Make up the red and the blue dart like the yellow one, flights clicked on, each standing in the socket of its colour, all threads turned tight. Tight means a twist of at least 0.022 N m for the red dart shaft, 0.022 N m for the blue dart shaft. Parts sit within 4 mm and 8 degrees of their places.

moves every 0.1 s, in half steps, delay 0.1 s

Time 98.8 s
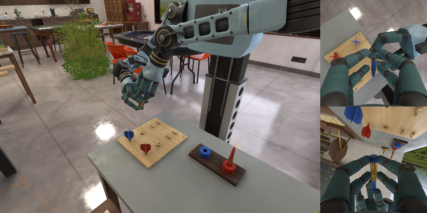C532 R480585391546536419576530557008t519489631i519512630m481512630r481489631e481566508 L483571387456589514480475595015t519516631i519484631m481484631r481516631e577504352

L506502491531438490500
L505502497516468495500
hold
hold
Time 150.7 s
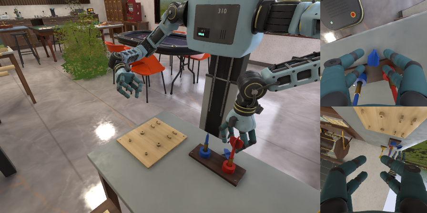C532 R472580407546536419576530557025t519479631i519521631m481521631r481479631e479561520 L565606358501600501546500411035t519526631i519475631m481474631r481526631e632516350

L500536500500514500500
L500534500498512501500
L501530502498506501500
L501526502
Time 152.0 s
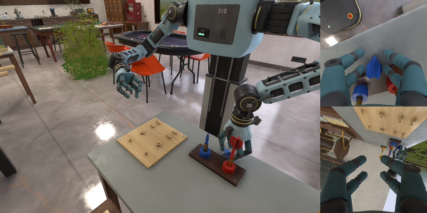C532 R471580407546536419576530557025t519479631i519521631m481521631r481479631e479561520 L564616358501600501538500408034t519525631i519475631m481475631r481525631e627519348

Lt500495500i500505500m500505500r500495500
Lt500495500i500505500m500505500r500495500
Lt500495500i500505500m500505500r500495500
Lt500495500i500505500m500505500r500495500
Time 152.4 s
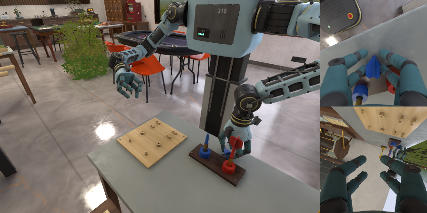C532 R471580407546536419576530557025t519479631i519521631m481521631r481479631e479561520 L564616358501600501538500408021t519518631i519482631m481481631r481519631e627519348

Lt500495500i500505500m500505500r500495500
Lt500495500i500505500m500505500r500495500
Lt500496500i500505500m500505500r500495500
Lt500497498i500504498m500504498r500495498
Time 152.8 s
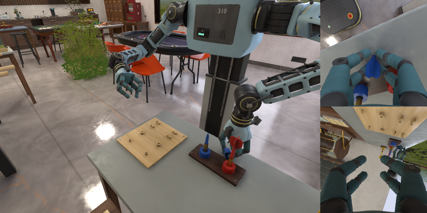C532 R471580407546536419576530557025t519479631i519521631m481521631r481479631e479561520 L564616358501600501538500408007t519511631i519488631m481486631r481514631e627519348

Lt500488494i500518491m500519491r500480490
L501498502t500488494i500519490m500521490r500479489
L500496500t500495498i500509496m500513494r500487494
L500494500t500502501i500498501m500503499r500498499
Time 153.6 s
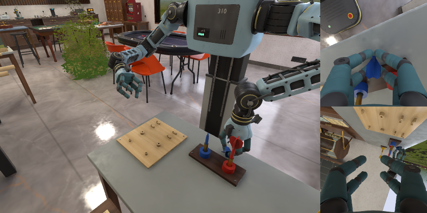C532 R471580407546536419576530557025t519479631i519521631m481521631r481479631e479561520 L564613358501600500538500408001t519509630i519492629m481489630r481511630e628519348

L501452502t500490495i500516492m500519491r500481491
L501440502t500494497i500510495m500515493r500485493
L501434502t500501500i500499500m500506498r500495498
L501438502t500504501i500496501m500502499r500498499
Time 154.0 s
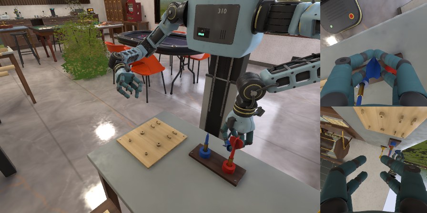C532 R471580407546536419576530557025t519479631i519521631m481521631r481479631e479561520 L564606358501600501538500408000t519506629i519495628m481489630r481510630e631517349

L501452502
L501468502t500497499i500506498m500510496r500489496
Lt500485492i500521487m500525486r500475486
Lt500485492i500522487m500526485r500474485
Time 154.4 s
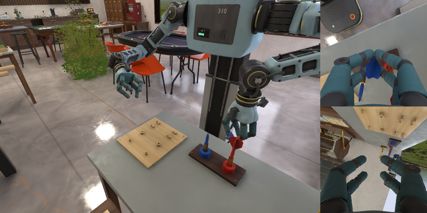C532 R472580407546536419576530557025t519479631i519521631m481521631r481479631e479561520 L564597358501600501538500408000t519508629i519494628m481489630r481510630e635515351

Lt500489494i500516490m500523487r500477487
Lt500496498i500507496m500514493r500486493
Lt500503501i500497501m500504498r500496498
Lt500505502i500494502m500501500r500499500
Lm500502500
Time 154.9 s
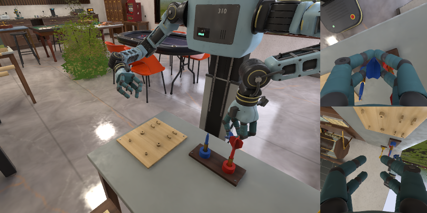C532 R471580407546536419576530557025t519479631i519521631m481521631r481479631e479561520 L564597358501600501538500408000t519507628i519495627m481490630r481510630e635515351

Lt500495498i500507497m500512495r500488495
Lt500481489i500526483m500530481r500470481
Lt500479487i500530479m500534477r500466476
Lt500485491i500522485m500530481r500470480
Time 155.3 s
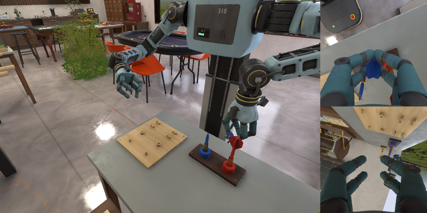C532 R471580407546536419576530557025t519479631i519521631m481521631r481479631e479561520 L564597358501600501538500408000t519508628i519494628m481489630r481510630e635515351

Lt500492496i500513492m500522488r500478488
Lt500498499i500504497m500513494r500487494
Lt500505502i500495502m500504499r500496499
Lt500506503i500492503m500501500r500499500
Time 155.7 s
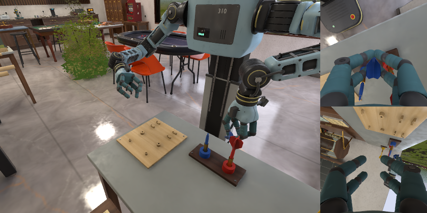C532 R471580407546536419576530557025t519479631i519521631m481521631r481479631e479561520 L564597358501600501538500408000t519507628i519495627m481490630r481510630e635515351

Lt500505502r500498499
Lt500491496i500512494m500518491r500482491
Lt500477486i500531478m500534476r500465476
Lt500473482i500537470m500540467r500460467
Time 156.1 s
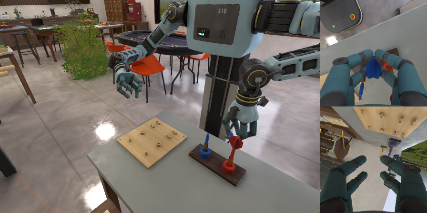C532 R471580407546536419576530557025t519479631i519521631m481521631r481479631e479561520 L564597358501600501538500408003t519510629i519491628m481489630r481510630e635515351

Lt500479486i500530475m500538469r500461469
Lt500486491i500523483m500532478r500468477
Lt500491495i500515490m500525485r500475485
Lt500498498i500506495m500517491r500483491
Lt500504502i500497501m500508497r500492497
Lt500508503i500490504m500501500r500499500
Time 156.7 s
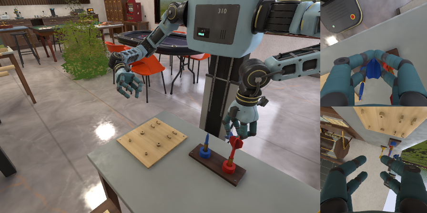C532 R471580407546536419576530557025t519479631i519521631m481521631r481479631e479561520 L564597358501600501538500408000t519507627i519496626m481490630r481509630e635515351

hold
Lt500493496i500510495m500518491r500482491
Lt500477486i500531478m500534476r500466475
Lt500471480i500539466m500542463r500458462
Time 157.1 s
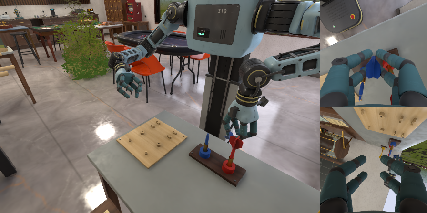C532 R471580407546536419576530557025t519479631i519521631m481521631r481479631e479561520 L564597358501600501538500408000t519508627i519494626m481490630r481510630e635515351

Lt500478486i500530474m500540466r500460466
Lt500484491i500523483m500535475r500466475
Lt500490495i500515489m500528483r500472482
Lt500496498i500507495m500520489r500480489
Lt500502501i500498500m500511495r500489495
Lt500508504i500490505m500501500r500499500
Lt500508504i500490505
Lt500501501i500499501m500508497r500492497
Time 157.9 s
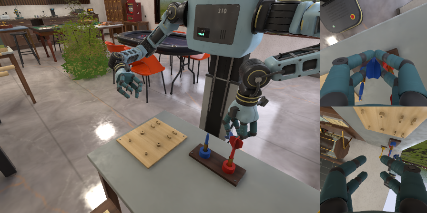C532 R471580407546536419576530557025t519479631i519521631m481521631r481479631e479561520 L564597358501600501538500408000t519509628i519493626m481490630r481510630e635515351

Lt500483491i500523486m500527484r500473483
Lt500471481i500538469m500540467r500460467
Lt500475482i500534470m500542463r500458463
Lt500480486i500528476m500539467r500460467
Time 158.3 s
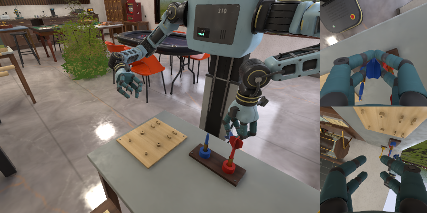C532 R471580407546536419576530557025t519479631i519521631m481521631r481479631e479561520 L564597358501600501538500408000t519506626i519497625m481490630r481509630e635515351

Lt500485491i500521484m500534476r500466475
Lt500491495i500514490m500527483r500473483
Lt500497499i500506497m500519490r500481490
Lt500503501i500497501m500510495r500490495
Lt500509504i500489505m500501500r500499500
Li500489504
Lt500504502i500493503r500498499
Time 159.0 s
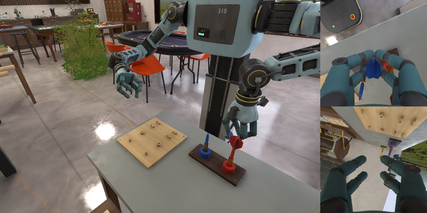C532 R471580407546536419576530557025t519479631i519521631m481521631r481479631e479561520 L564597358501600501538500408005t519512629i519491627m481489630r481510630e635515351

Lt500487494i500516492m500520489r500480489
L501496502497498499500t500474485i500535476m500536474r500464474
L498490504493490500500t500471480i500539467m500542463r500458463
L492482510482478502500t500480487i500528477m500539469r500461469
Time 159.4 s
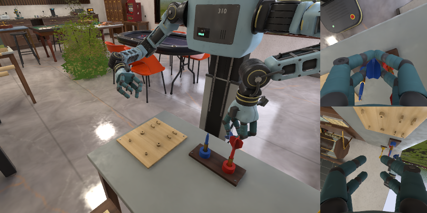C532 R471580407546536419576530557025t519479631i519521631m481521631r481479631e479561520 L564597358502600500539499408000t519506626i519496624m481491629r481509630e635515351

L486470519470462505500t500486492i500521485m500532477r500468477e478488488
L481460526458448508500t500492496i500513492m500525485r500475485
L477452527449440513500t500498499i500505497m500517491r500483491
L471452525445436518500t500504502i500496502m500508497r500492497
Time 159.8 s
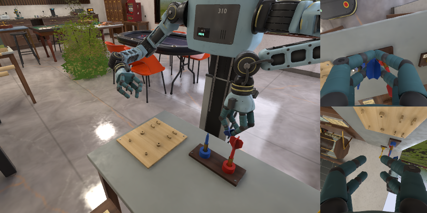C532 R472580407546536419576530557025t519479631i519521631m481521631r481479631e479561520 L562591360501598482558485420000t519507626i519496624m481491630r481509630e632513350

L462460522445434525500t500508504i500489505m500501500r500499500
L450470515444436531500
L440480510444438535500t500496498i500505497m500514493r500486493
L434488504446440541500t500479488i500528482m500531479r500469479
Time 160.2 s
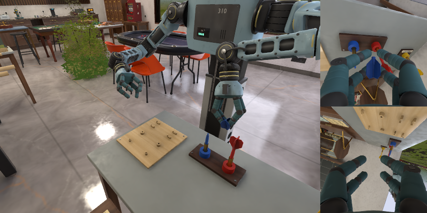C532 R471580407546536419576530557025t519479631i519521631m481521631r481479631e479561520 L555585363500587451585475455010t519514630i519488629m481489630r481510630e616513345

L431492503446444546500t500470479i500540466m500542463r500458463e355530514
L434498501449452547500t500478484i500531473m500541465r500459464e363514523
L448506497458464538500t500484490i500523482m500535474r500465473e387502527
L461512491469476529500t500489494i500516489m500529481r500471481e417500526
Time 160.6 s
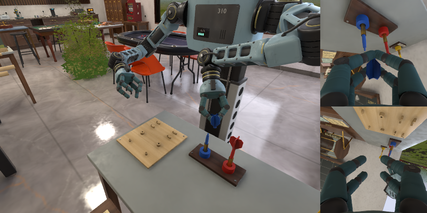C532 R471580407546536419577530557025t519479631i519521631m481521631r481479631e479561520 L543583362500568427599490490000t519506626i519497624m481491629r481509630e591518347

L482516490483486518500t500495498i500508495m500521488r500479488e457500515
L494516490t500501501i500499500m500512494r500487494
Lt500507503i500490504m500503499r500497499
L503506498t500508504i500489505m500501500r500499500
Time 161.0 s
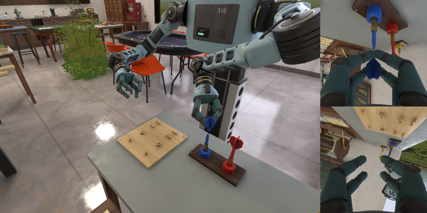C532 R471580407546536419577530557025t519479631i519521631m481521631r481479631e479561520 L539586360500560420600500499000t519508627i519495625m481490630r481509630e580518350

Lt500504502i500494503m500503499r500497499
L503500501t500487493i500518490m500523487r500477487
Lt500473483i500536473m500538471r500462471
Lt500472481i500537468m500542464r500458463
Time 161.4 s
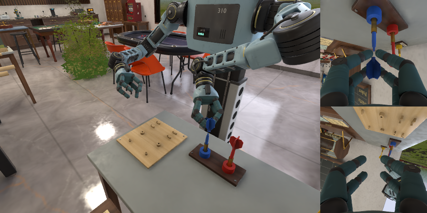C532 R471580407546536419577530557025t519479631i519521631m481521631r481479631e479561520 L539586360499560420600500499000t519507627i519495625m481490630r481509630e581518350

Lt500480487i500527478m500538469r500462468
Lt500486492i500520486m500532477r500468477
L503500501t500492496i500512493m500525485r500475485
Lt500498499i500504498m500517491r500483491
Lt500504502i500495502m500508496r500492496
Lt500508504i500489505m500501500r500499500
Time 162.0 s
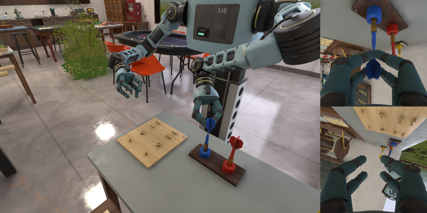C532 R471580407546536419576530557025t519479631i519521631m481521631r481479631e479561520 L539586360499560420600500499000t519507626i519496624m481491630r481509630e581518350

hold
Lt500495499i500505498m500514494r500487494
Lt500479488i500528482m500531479r500469479
Lt500470479i500540466m500542463r500458463
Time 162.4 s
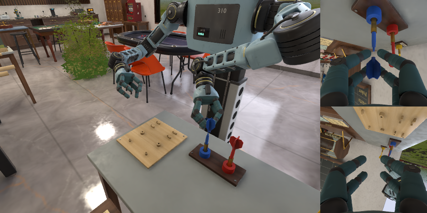C532 R471580407546536419576530557025t519479631i519521631m481521631r481479631e479561520 L540586360499560420600500499008t519513630i519489628m481490630r481510630e581518350

Lt500477483i500531472
Lt500483489i500524481m500536473r500464472
Lt500489493i500517489m500529481r500471480
Lt500495497i500509495m500521488r500478487
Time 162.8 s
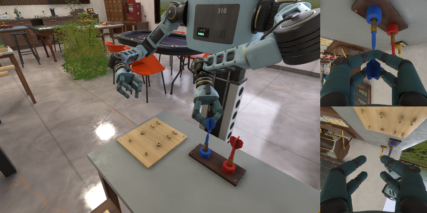C532 R471580407546536419576530557025t519479631i519521631m481521631r481479631e479561520 L540586360499560420600500499000t519506626i519497624m481491629r481508630e581518350

Lt500501501i500500499m500513494r500487494
Lt500506503i500491504m500504498r500496498
Lt500508504i500488505m500501500r500499500
hold
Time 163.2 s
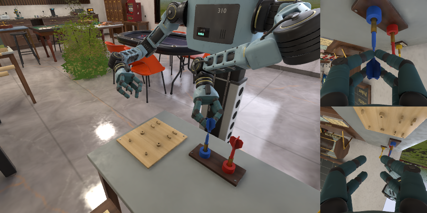C532 R471580407546536419576530557025t519479631i519521631m481521631r481479631e479561520 L540586360499560420600500499000t519509628i519495625m481490630r481509630e581518350

Lt500490495i500513494m500519490r500481490
Lt500475485i500533477m500535475r500465474
Lt500470479i500539467m500542463r500458463
Lt500479485i500529475m500540466r500460465
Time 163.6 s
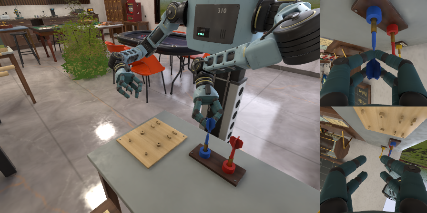C532 R471580407546536419576530557025t519479631i519521631m481521631r481479631e479561520 L540586360499560420600500499000t519506626i519497624m481491630r481509630e581518350

Lt500485490i500522483m500534474r500466474
Lt500490494i500515490m500528482r500472481
Lt500496498i500507496m500520489r500480489
Lt500502501i500498501m500511494r500489494
Lt500508504i500489505m500502499r500498499
Lt500508504i500488505m500501500r500499500
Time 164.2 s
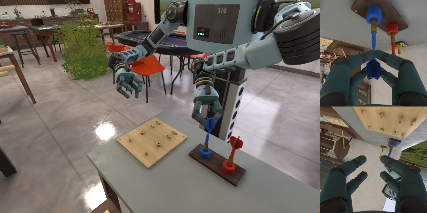C532 R471580407546536419576530557025t519479631i519521631m481521631r481479631e479561520 L540586360499560420600500499000t519508627i519496624m481491630r481509630e581518350

Lt500499500i500500501m500509496r500491496
Lt500482491i500523486m500528483r500472483
Lt500471480i500539469m500540466r500460466
Lt500476483i500533471m500541464r500459464
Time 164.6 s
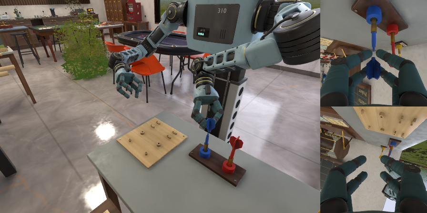C532 R471580407546536419576530557025t519479631i519521631m481521631r481479631e479561520 L540586360499560420600500499000t519508627i519494625m481490630r481509630e581518350

Lt500482488i500525480m500537471r500463471
Lt500488493i500518487m500531479r500469479
Lt500494497i500510494m500523487r500477486
Lt500499500i500502499m500515493r500485492
Lt500506503i500493504m500506498r500494498
Lt500509504i500488505m500501500r500499500
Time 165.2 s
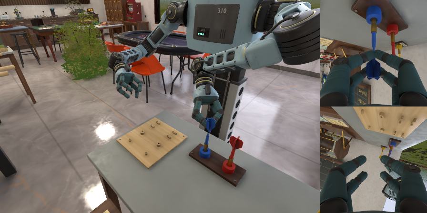C532 R471580407546536419576530557025t519479631i519521631m481521631r481479631e479561520 L540586360499560420600500499000t519507627i519496624m481491630r481509630e581518350

Lt500507503
Lt500491496i500512494m500519490r500481490
Lt500475485i500533477m500535474r500465474
Lt500470479i500539466m500542463r500458462
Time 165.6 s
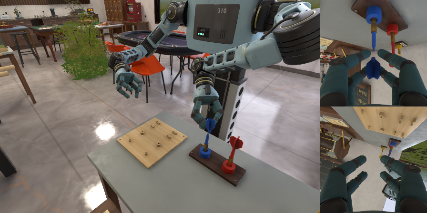C532 R471580407546536419576530557025t519479631i519521631m481521631r481479631e479561520 L540586360499560420600500499008t519513629i519489627m481490630r481509630e581518350

Lt500479486i500528476m500539467r500461467
Lt500485491i500520485m500533476r500467475
Lt500491495i500513492m500526484r500474483
Lt500497499i500505497m500518490r500482490
Lt500503502i500496502m500509496r500490496
Lt500509504i500488506m500501500r500499500
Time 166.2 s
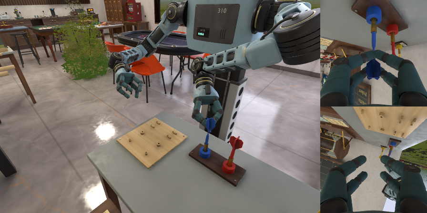C532 R471580407546536419576530557025t519479631i519521631m481521631r481479631e479561520 L540586360499560420600500499000t519507626i519497623m481491630r481509630e581518350

Li500489505m500501500
Lt500499500i500501500m500510496r500491496
Lt500481490i500524485m500528482r500472482
Lt500470480i500539468m500541466r500460465
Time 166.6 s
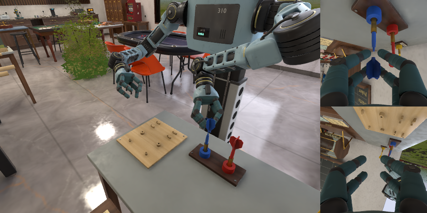C532 R471580407546536419576530557025t519479631i519521631m481521631r481479631e479561520 L540586360499560420600500499010t519514630i519488628m481490630r481510630e581518350

Lt500475482m500541463r500459463
Lt500482488i500524481m500536471r500464471
Lt500488493i500517489m500530480r500470480
Lt500494497i500509495m500522487r500477487
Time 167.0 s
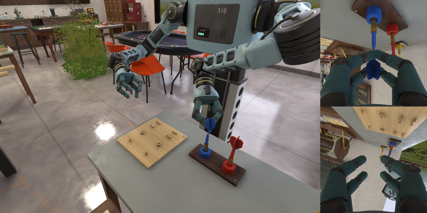C532 R471580407546536419576530557025t519479631i519521631m481521631r481479631e479561520 L540586360499560420600500499000t519506626i519497623m481491629r481508630e581518350

Lt500500501i500501500m500514493r500486493
Lt500506503i500492504m500504498r500495498
Lt500508504i500488505m500501500r500499500
Lm500501500
